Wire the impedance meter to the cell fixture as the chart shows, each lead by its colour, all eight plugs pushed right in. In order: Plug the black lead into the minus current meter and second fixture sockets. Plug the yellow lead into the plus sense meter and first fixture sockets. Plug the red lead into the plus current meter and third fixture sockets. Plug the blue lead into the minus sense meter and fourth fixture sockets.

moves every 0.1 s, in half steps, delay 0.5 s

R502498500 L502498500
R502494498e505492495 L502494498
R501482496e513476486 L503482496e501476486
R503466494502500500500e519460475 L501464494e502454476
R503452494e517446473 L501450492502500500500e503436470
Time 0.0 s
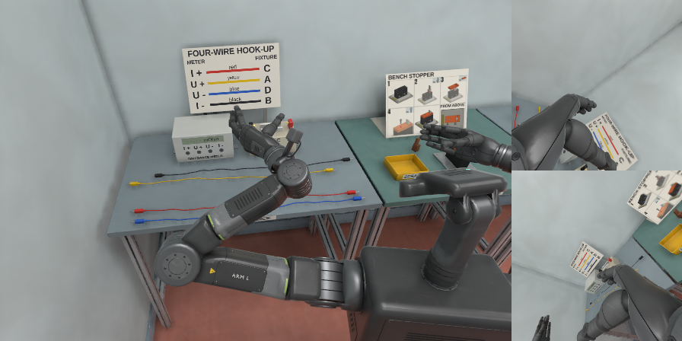C540 R614618420401493510508524597096t515488623i521606624m504606625r487607622l472604602e699683398 L500605429512489599599511490096t515512623i521394624m504394625r487393622l472396602e457647350

R503444496e515438474 L503442494e506426469
R502444500e510438479 L502442498e507424471
R502448502e507442481 L502448502e506428477
R504454503e507450481 L501454504e505436483
R504458503e507454483 L501458504e504442487
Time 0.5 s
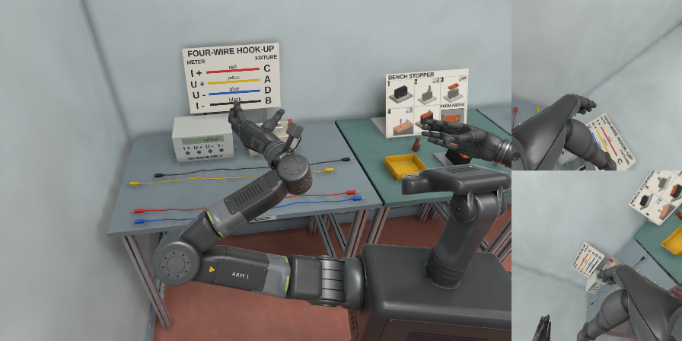C540 R614613420401493510508523597096t515488623i521606624m504606625r487607622l472604602e701678395 L499600429512489599599511490096t515512623i521394624m504394625r487393622l472396602e457642347

R502456502e504454487 L504456503e504442487
R501456504e504452487 L504454503e504440487
R501456504e504452487 L502454502e504440487
R504456503e506452487 L501456504e504440489
R504460503e509454485 L501460504498500500500e504444491
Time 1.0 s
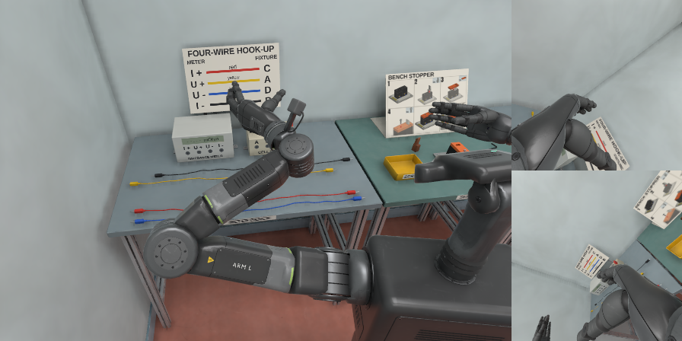C540 R614599419401493510508523597096t515488623i521606624m504606625r487607622l472604602e704663390 L500587428512488599599511490096t515512623i521394624m504394625r487393622l472396602e459624340

R504472503498500500500e509462483 L502472502e501454494
Re508480487 L504486503
R502498502
L502500502
hold
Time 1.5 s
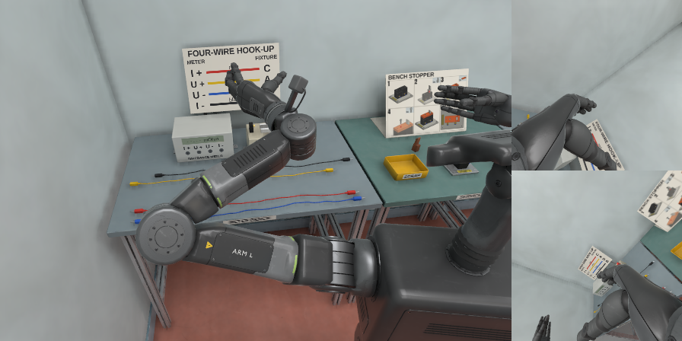C540 R614588420401493510508523597096t515488623i521606624m504606625r487607622l472604602e705651386 L500576429512489599599511490096t515512623i521394624m504394625r487393622l472396602e460609337

hold
hold
E494507
E475527
E452553
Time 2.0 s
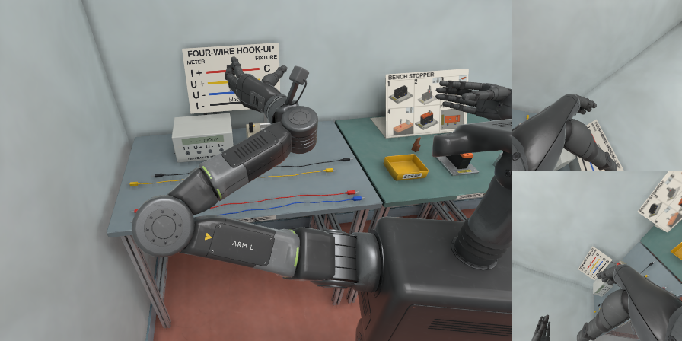C540 R614586420401493510508524597096t515488623i521606624m504606625r487607622l472604602e706647384 L500573429512489599599510490096t515512623i521394624m504394625r487393622l472396602e460603336

E437569
E442564
hold
hold
hold
hold
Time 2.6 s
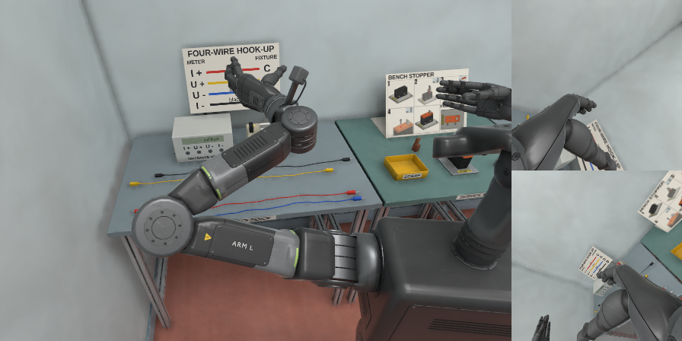C540 R614586420401493510508524597096t515488623i521606624m504606625r487607622l472604602e706646384 L500573429512489599599510490096t515512623i521394624m504394625r487393622l472396602e460603336

hold
hold
hold
B501501501
B504507503
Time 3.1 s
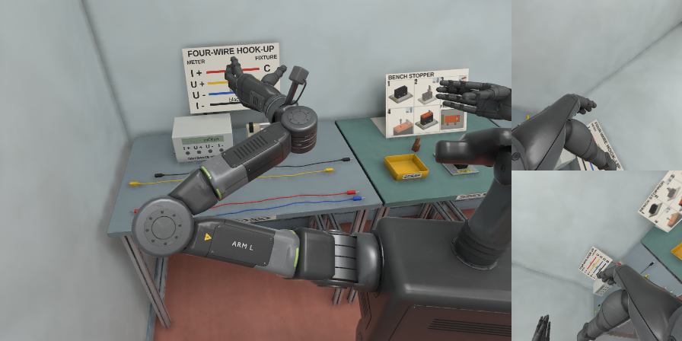C540 R614586420401493510508524597096t515488623i521606624m504606625r487607622l472604602e706646384 L500573429512489599599510490096t515512623i521394624m504394625r487393622l472396602e460603336

R500498502 B509516507
B515527511
B520536515
B525544519
B528551522
B531556524
B532559525
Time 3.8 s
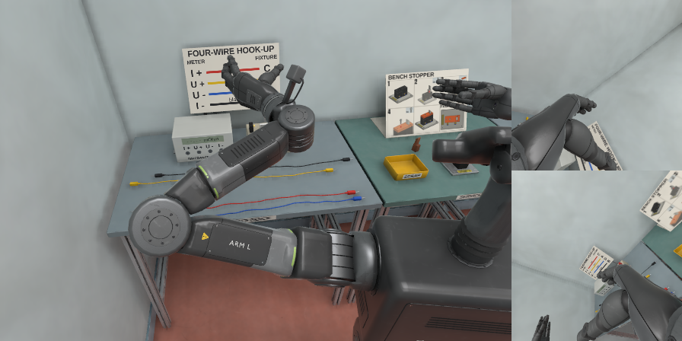C540 R611586422401493509507524597096t515488623i521606624m504606625r487607622l472604602e703646387 L496572430510489599599511491096t515512623i521394624m504394625r487393622l472396602e457603337

B533560526
B533561526
B532558525
B530554523
B527549521
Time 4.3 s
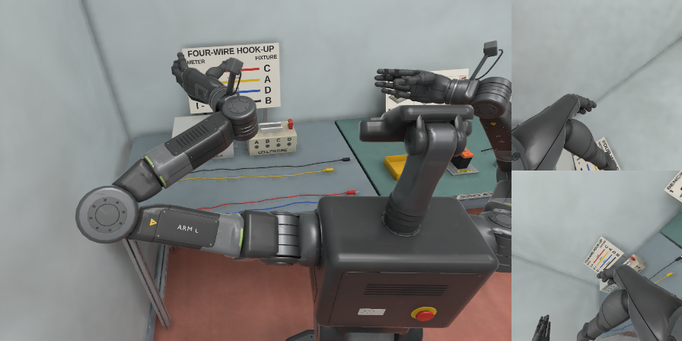C540 R578586441400493501499524597096t515488623i521606624m504606625r487607622l472604602e676646410 L463573440503489599599510498096t515512623i521394624m504394625r487393622l472396602e435603343

B523542518
B519535515
B514524511
B509514507
hold
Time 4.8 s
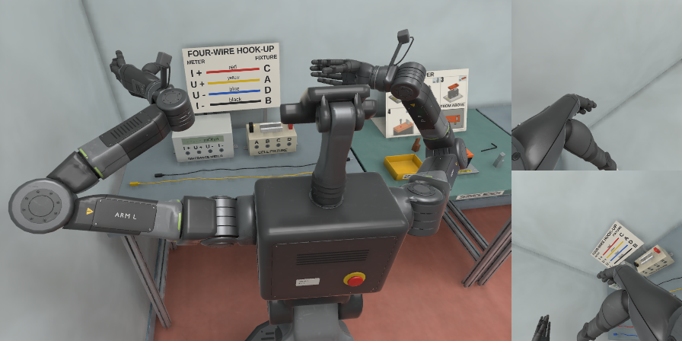C540 R538586459401493492491524597096t515488623i521606624m504606625r487607622l472604602e639646437 L424574447494489599599510507096t515512623i521394624m504394625r487393622l472396602e405603347

hold
hold
hold
R494498501500500500500
hold
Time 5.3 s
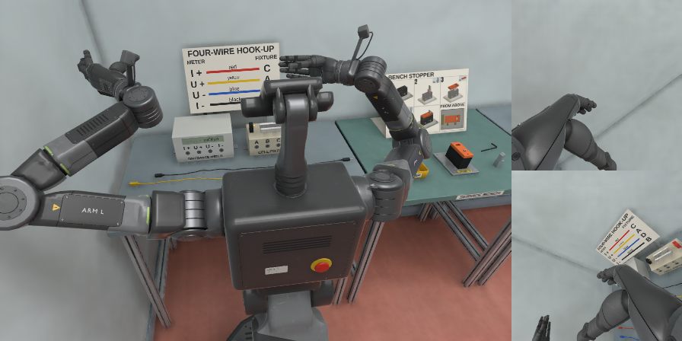C540 R520586465401493488487524596096t515488623i521606624m504606625r487607622l472604602e620647449 L406574449490489599599510511096t515512623i521394624m504394625r487393622l472396602e390602349

hold
hold
hold
hold
hold
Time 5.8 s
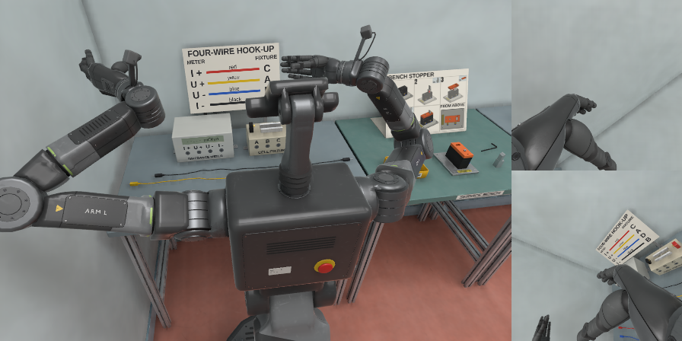C540 R521586464401493488486524596096t515488623i521606624m504606625r487607622l472604602e619646450 L408573448490489599599510511096t515512623i521394624m504394625r487393622l472396602e389603349

Lm500503500
Li498500500m500520498r500513502l500503502
Li496500500m500547483r501546492l502524507
Li495500500m502555459r502561468l506556494
Lm503538455r502548450l507560465
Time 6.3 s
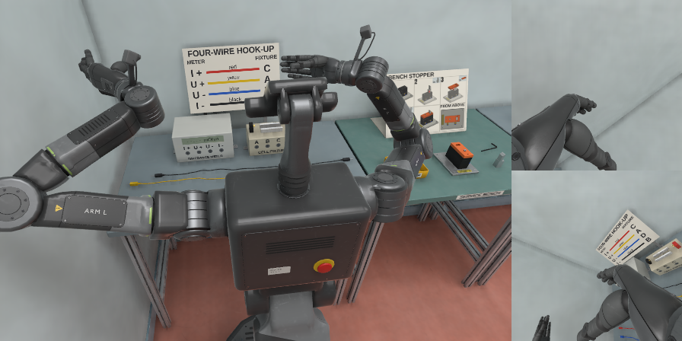C540 R521586465401493488487524596096t515488623i521606624m504606625r487607622l472604602e619646450 L408573448490489599599510511096t515512623i521394624m504394625r487393622l472396602e389603349

Li498500500m502514469r502520459l504536454
Ll501508468
Lm500500496l500499486
Lr500500495
Rm500497500 Lr500499495
Ri498500500m500480498r500487501l500497502 Lr500500498
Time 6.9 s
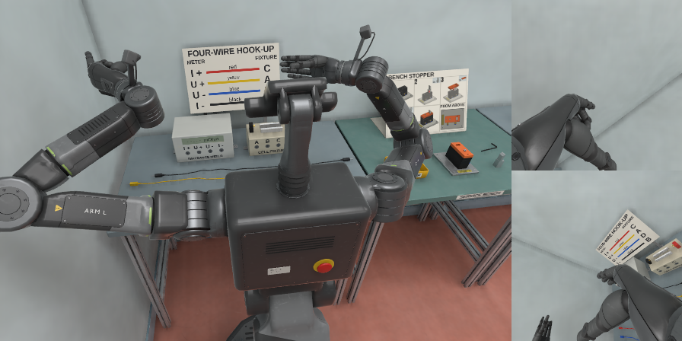C540 R521586465401493488487524596096t515488623i521606624m504606625r487607622l472604602e619646450 L408573448490489599599510511072t515512623i516395624m506454587r489457591l477453595e389603349

Ri496500500m500453483r500460494l502476507 Lr500500499
Ri495500500m502445459r502440468l506444494
Rm503462455r503451451l507440465
Ri498500500m502486469r503477455l504464454
Rl501492468
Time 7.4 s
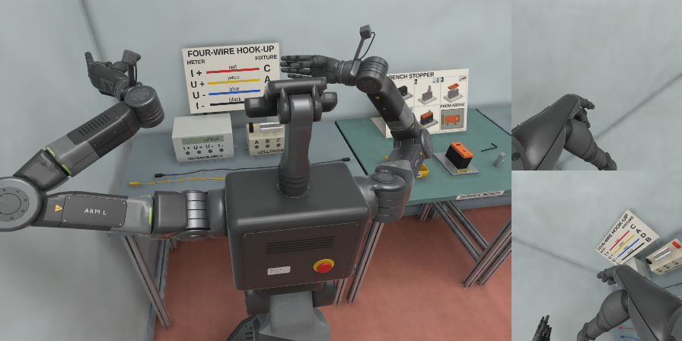C540 R521586465401493488487524596096t515488623i521606624m504606625r487607622l472604602e619646450 L407573448490489599599510512072t515512623i515394624m506456575r490460567l478461560e389603349

Rm500500496l500501486
Rt500501500i500499500r500500497 Lt500499500i500501500
R514508514496496502500t500506501i500493501 L493492511499506494500t500494502i500506502
R532522532490490503500t500511501i500488501 L483482524496514485500t500489501i500511501
R552534551483484510500t500515501i500485501 L473476537495522477500t500485501i500515501
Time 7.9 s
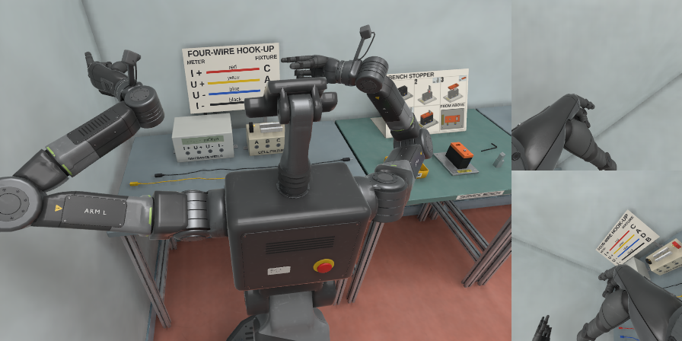C540 R521586465401493488487524596071t515488623i516604624m506544578r490540575l479538574e619646450 L407573448490489599599510511072t515512623i515394624m506456575r490460567l479461560e389603349

R566538558480478520500t500513500i500486500 L472476545495530473500i500511500
R570534557480478530500t500512500i500487500 L472480549499536472500t500490500i500510500
R564522552484482536500t500513500i500488500 L476484548502538470500t500488500i500512500
R555508547487488539500t500513500i500488500 L479492542506538470500t500488500i500511500
R551500544489492541500t500511500i500489500 L481496538510536471500t500490500i500511500
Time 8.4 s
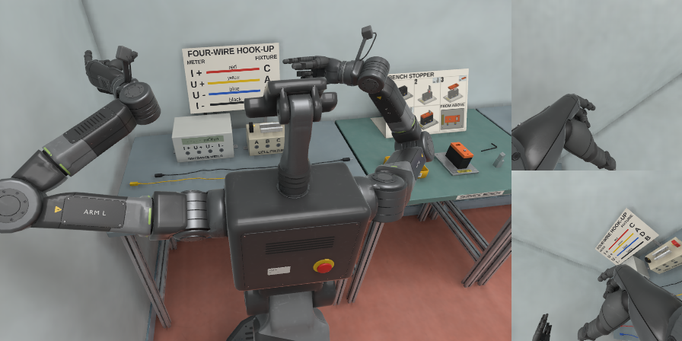C540 R524588467401492485484527595062t515494624i515597625m506544575r490540566l478539560e621649448 L406572450493491599600506507063t515506625i515401626m506456575r490460567l479461560e388604349

R549496544489496543500t500509500i500495500 L481500538512536471500t500491500i500505500
R547494544487498543500t500498500 L483502538513536471500t500492500i500505500
R545492546485500543500t501510498i501487497m500500498r500501498l500501498 L484506536516534470500t500497499i500507499l500499499
R541490545485502543500t500502500i500498500m500499500r500501500l500500499 L484510532518532470500t500501500i500501500
R541490545485504543500t500509499i500493499m500500499r500500499 L484512530520530470500t500496499i500504499
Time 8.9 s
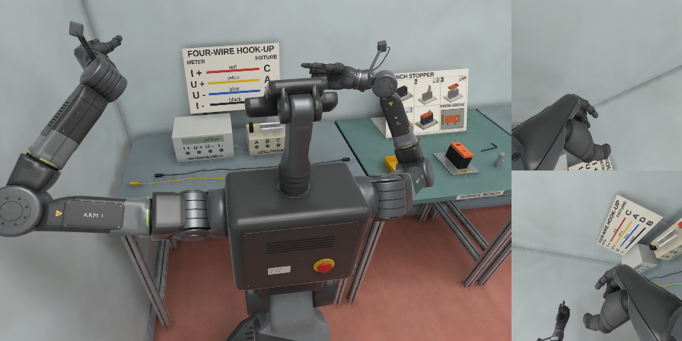C540 R540593480410465473461533586030t515515624i515576625m506544575r490540566l479539560e622668439 L400568461521489597596481477033t515487625i515421626m506456575r490460567l479461560e384613354

R541490545483504542500t499498501i499506502m500500501r500500501 L482516530522528468500t501482496i501516496m500500497r500499498l501500498
R539492547481504540500i499504501 L480520530522526466500t500498500i499501500m500501500r500499500l501500500
R537496547481504540500 L478524530522524464500m500500501
R536498549479506540500t500499500e462522501 L479528528525522463500r500500501
R535500546479504540500e466518502 L477532527525518463500e502546518
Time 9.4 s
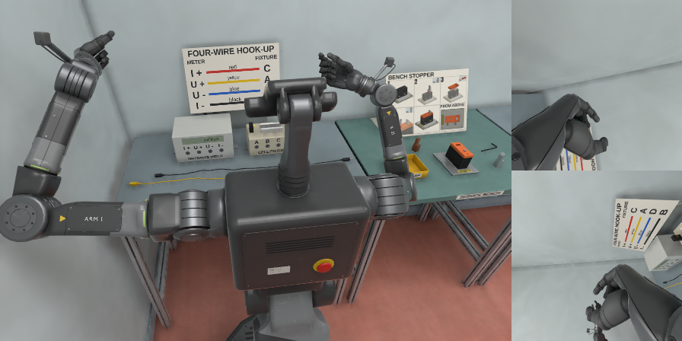C540 R552591492430432478449526582013t516526624i516564624m506543573r490540565l478539559e613681437 L396568470544469584576463447020t515478624i516431625m506456574r490460566l478461559e381626360

R533502546479504540500e475512503 L475536527523516462500e503550523
R531506546477502540500e482508502 L475542525523514460500i500499500e508568533
R531508544477502538500e490504501 L475546523521512460500
R529510544479502538500e500498500 L477550525521510458500
R527514544477502538500e522490499 L477556525519508458500
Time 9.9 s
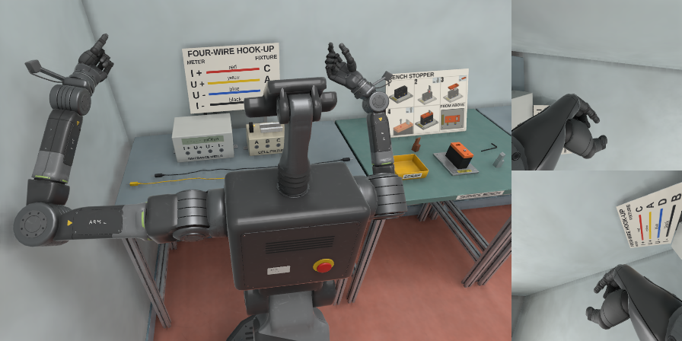C540 R562588505458409494444520580017t515524625i515569626m506544574r490540566l478539559e604687438 L391573477547440564549457424015t515475624i515432625m506456575r490459566l479460559e380639366

R525514541477502540500e567464496 L479558524519506456500
R524518537479500540500e593442497 L480564520517504456500
R524524535479500538500e574442501 L480566518517502456500e529556524
R522528535477500538500e534464506 L482572520515502456500e537564529
R518528536477500538500e501482512 L483576522514500453500e539562531
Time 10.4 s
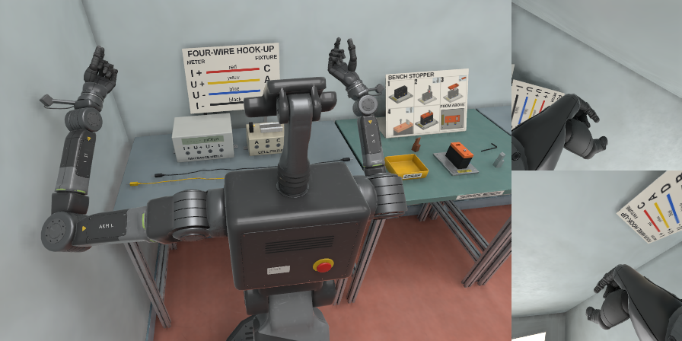C540 R571590517491401512439515578017t515524624i515569626m506544574r490540566l478539559e599689438 L383583483528415545525461411017t515476624i515431625m506456575r490460566l479461559e383657375

R514532536477500540500e486496514 L487580521512500453500e536552522
R513534530479500540500 L490582519510498453500
R511534525479500540500 L494582517510498453500
R509536523479500540500 L498584518510498453500
R508540521481500540500 L502586516508498453500
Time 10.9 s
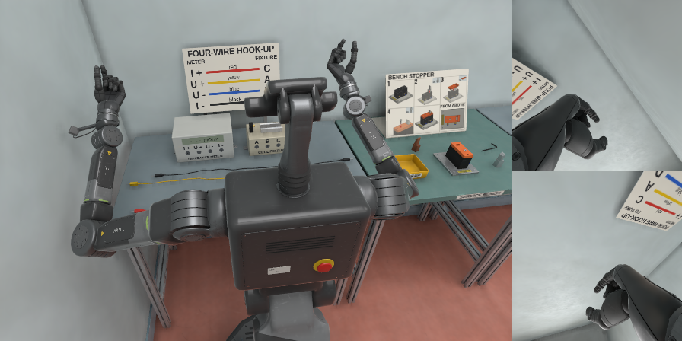C540 R577595528524408531435509576017t515524624i515569626m506544574r490540566l478539559e614679438 L376600488493405530507469405017t515476624i515431625m506456575r490460566l479461559e391673382

R508544519481502540500 L506588517506496452500
R508546517481502540500 L510586515505496454500
R506548515481502540500 L514586514504496452500
R507550513481502540500 L519586512504496452500
R505552511481504540500 L523586513502496452500
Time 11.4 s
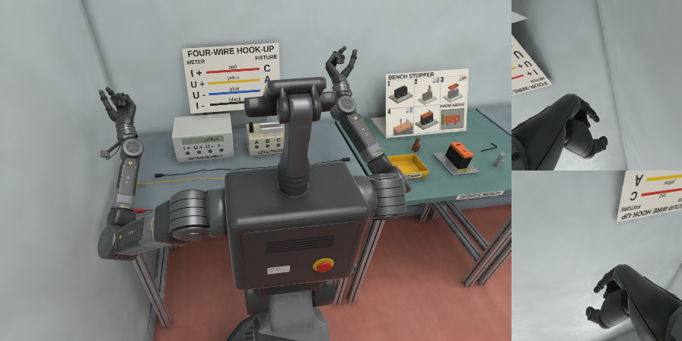C540 R581605537552429547434501575017t515524624i515569626m506544574r490540566l478539559e608680442 L371622494454414521497477403017t515476624i515431625m506456575r490460566l479461559e401686389

R505554509483506540500 L525586513502496452500
R503558506483506540500 L527582511502496452500
R504560502483506540500 L531580512502494452500
R506562501483508540500 L533578510500494452500
R506564499483510540500 L535572510500496452500
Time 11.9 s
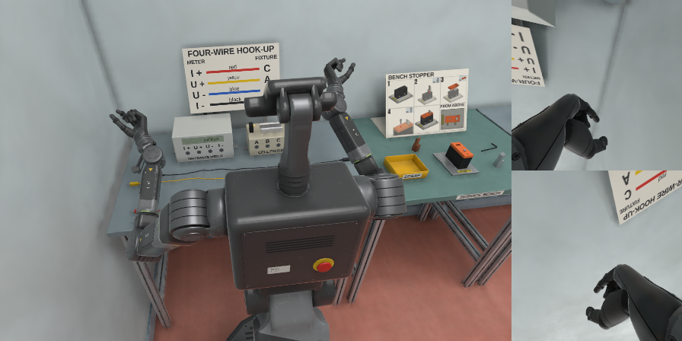C540 R583619543573460555436490577017t515524624i515569626m506544574r490540566l478539559e597684444 L372646498422439516492484402017t515476624i515431625m506456575r490460566l479461559e415697394

R506568497483510540500 L535570508500496452500
R507570495481512538500e480506498 L537568508500494452500
R509572493481512538500e496500500 L537564508500492452500e537500525
R511572489483514538500e508498501 L537556508500492452500e523496523
R512576487481514538500e506502499 L536552506500492452500e506492521
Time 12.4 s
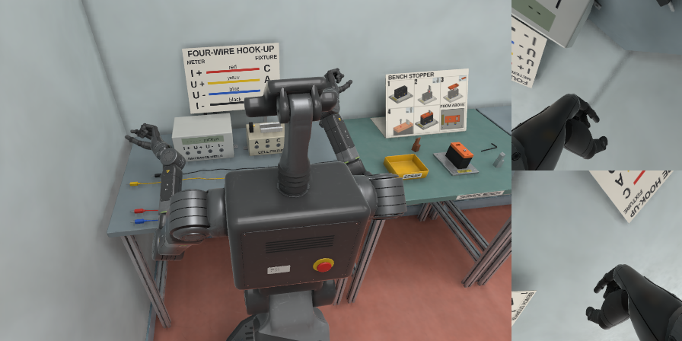C540 R585636544584496555446482582017t515524624i515569626m506544574r490540566l478539559e586687444 L378669501403477512491489401017t515476624i515431625m506456575r490460566l479461559e429704400

R512578485482516536500e497506496 L532546506502492452500e496488520
R514578484482516536500e503504494 L526538505501490454500e493484521
R514582482482516536500e507504493 L519534506501490454500e493482523
R519584478482518536500e501508492 L515528506503488454500e499484526
R519586476480518536500e491514489 L509518505503486454500e493482527
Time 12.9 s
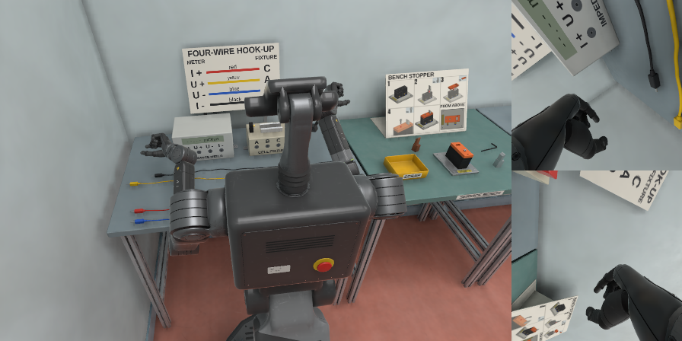C540 R586656543584533544461479590017t515524624i515569626m506544574r490540566l478539559e582689444 L387688504402519506492493401017t515476624i515431625m506456575r490460566l479461559e440705406

R519586474480518536500e501512490 L503510504505486454500e489478527
R519580474482518532500e515508490 L494502503505486456500e491478527
R519570474485516528500e515508490 L490498501506486463500
R517554478487514523500 L492492501506488470500
R512540481490510517500 L492492501504490480500
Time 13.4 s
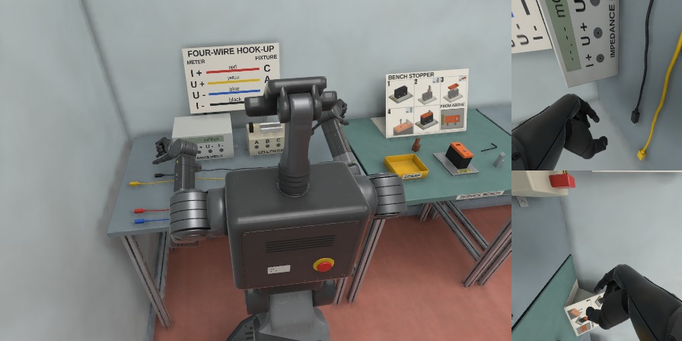C540 R590679538573564524481485597017t515524624i515569626m506544574r490540566l478539559e583691442 L394700505417556499499496400017t515476624i515431625m506456575r490460566l479461559e439701411

R507522489495506509500 L494494499501494488500
R503508494
hold
hold
hold
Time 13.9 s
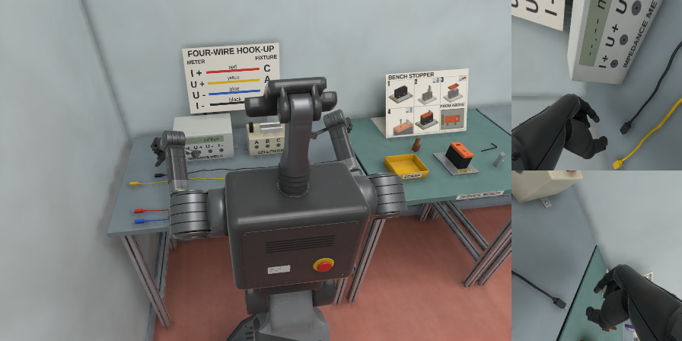C540 R594699532555584503498498600017t515524624i515569626m506544574r490540566l478539559e584694439 L394703506442581494510500401017t515476624i515431625m506456575r490460566l479461559e438696418

hold
R500496498 L500496498
L498494496
hold
R500496496
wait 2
R500508496500496500500 L502510498
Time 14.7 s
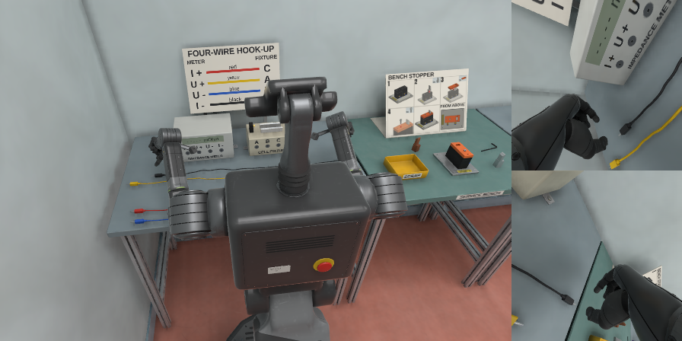C540 R594702530551586500501500600017t515524624i515569626m506544574r490540566l478539559e584694438 L394703507447584493513499401017t515476624i515431625m506456575r490460566l479461559e437695419

R497520494500492500500 L504522497
R497536492500490500500 L507536495
R497544492500488500500 L507542495502500500500
R497552492500486500500 L505552495
R499552494500486500500 L502552496
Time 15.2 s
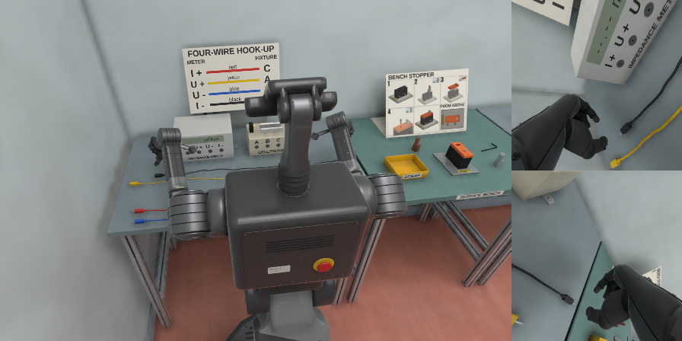C540 R594702530551586500501500600017t515524624i515569626m506544574r490540566l478539559e584694438 L393702506447584493513500401017t515476624i515431625m506456575r490460566l479461559e437695419

R498544496 L500544496
R500532498 L500530498e490506485
R498518498 L500518498
R498510498 L498510498
hold
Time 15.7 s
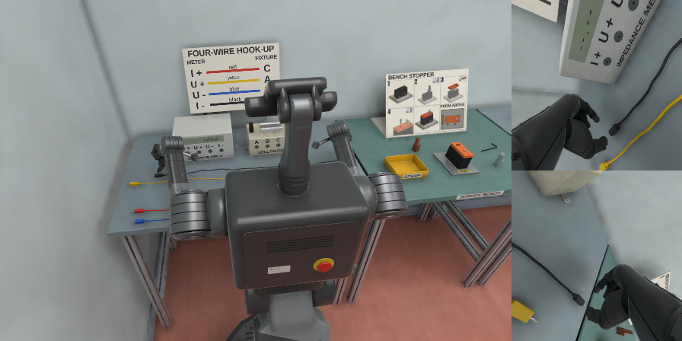C540 R594711529551586504491500600017t515524624i515569626m506544574r490540566l478539559e586699433 L394712506447584493513500401017t515476624i515431625m506456575r490460566l479461559e439699415

hold
R502498498
hold
hold
R502500498t500505500i500494500 L500500498t500495500i500504500
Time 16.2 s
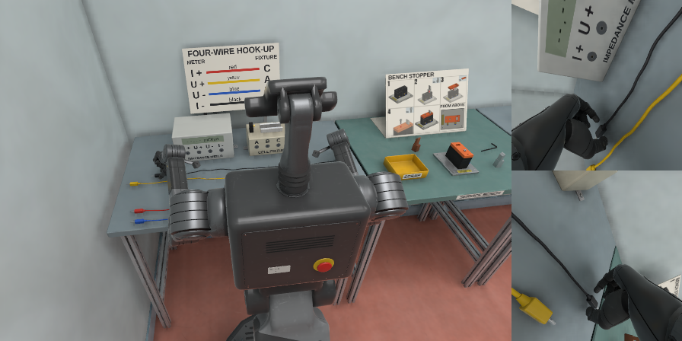C540 R593719529551586506488500599017t515524624i515569626m506544574r490540566l478539559e587701430 L394720505447584493513500401017t515476624i515431625m506456575r490460566l479461559e438700412

R502504498 L498502498
R502504498t500505500i500494500 L498504498t500495500i500504500
R500502498t500504500i501493500 Lt500496500i500505500
Rt500504500i501494500 Lt500496500
Rt500504500i501493500 Lt500496500i501505500
Rt500504500i501493499 L500498498t500496500i501505500
Rt500501500i500497499 Lt500496500i501505500
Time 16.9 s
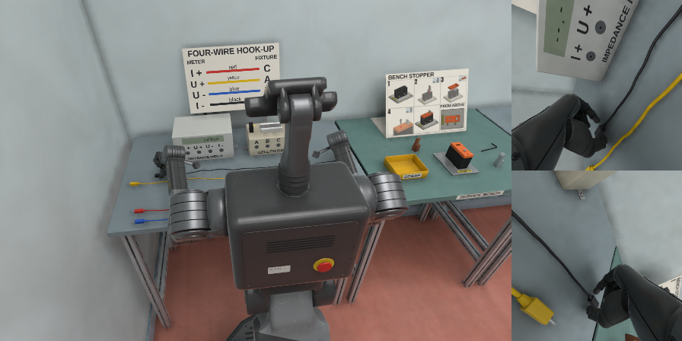C540 R594720529551586506488500599011t515528624i515565626m506543574r490540566l478539559e587701430 L394720506447584493513500401012t515472624i515433625m506456575r490460566l479461559e438701412

Rt500506498i501492497m500500499r500500499 Lt500496500i500505500
Rt501511497i502489496m500500497r500500497l501501498 Lt500496498i500505498m500500499r500500499
Rt500507498i501492498l501501497 Lt501491496i502509496m500500497r500500497l500500498
Rt501506498m500500497r500500497 Lt501492497i502507497
Rm500500497r500500497l500500498 Lt501494498i501505498m500500497r500500497l500500497
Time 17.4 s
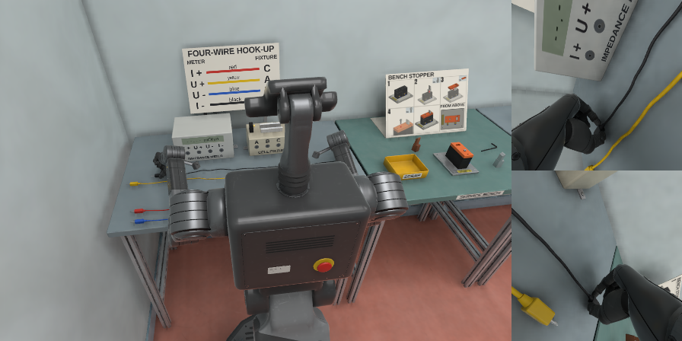C540 R594721529551586506488500599003t515532625i516558627m506543574r490540566l478539559e587701429 L394721505447584493513500401004t515467624i516440626m506456575r490460566l479461559e438701412

Rm500500497l500500498 Lt500495499m500500497r500500497
Rt501507498m500500497r500500497l500500498 Lm500500497r500500497l500500498
R496490498 L504490498500502500500m500500497r500500497l500499498
R486476496m500500497r499501498l500501498 L512476497500504500500
R471460492502490500500 L525460497500512500500m500500497r500499498l500499498
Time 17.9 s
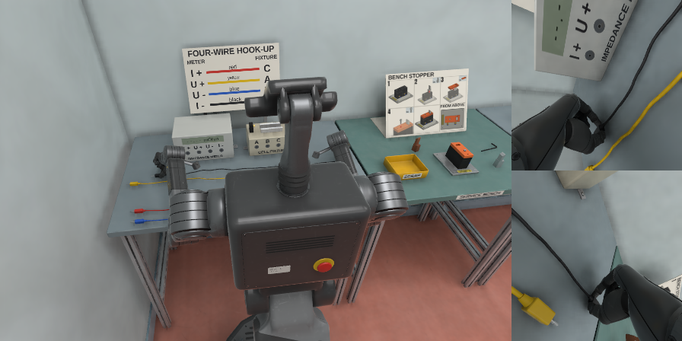C540 R594721529551586506488500599002t515533624i516557626m506544571r490540563l479540557e587701429 L394721505447584493513500401001t515465624i516442625m506456572r490460564l479460558e438701412

R451450486500472500500 L539452497500528500500
R434446480500456500500 L551450494500544500500
R420446478500446500500t501508498i501493497r500501499 L563450491500552500500t501493498m500500499r500499499
R410452475500442500500t501509498i502491497m500501499l500501499 L569452492500556500500t502492498i501507498m500500498l500500499
R404458476500440500500t501511497i502490496m500501498r500501498 L575456495500558500500t502490497i501508497m500499498r499499498l500499499
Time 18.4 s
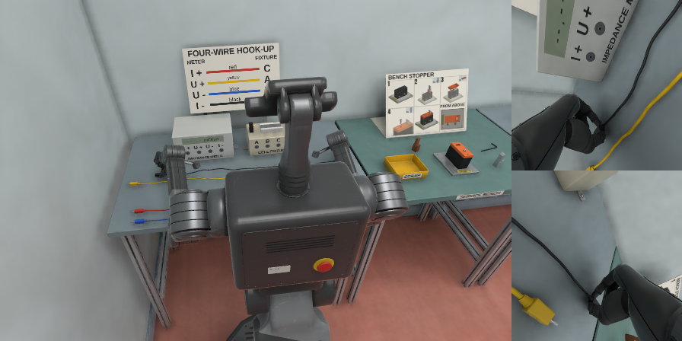C540 R592719529551586506488500599002t515533624i516556626m506544567r490541559l479540554e586701430 L395719505447584494511500401002t515466624i516442625m507456568r490460560l478460554e438701412

R404464478500442502500t501512497i502489496r500501498l500501499 L577462497500558498500t501489497i501510497m500499498l500499499
R402466480500442502500t502513496i502487495 L581466498500558498500t501488496i502512496r500499498
R404468480500442502500t502515495i502486494m500500499l500500499 L581470498500558498500t501487496i502513496r500499499l500500499
R399472482500440500500 L583472500500560500500m500500499
R399476484500440500500i502486495 L582476504500560500500
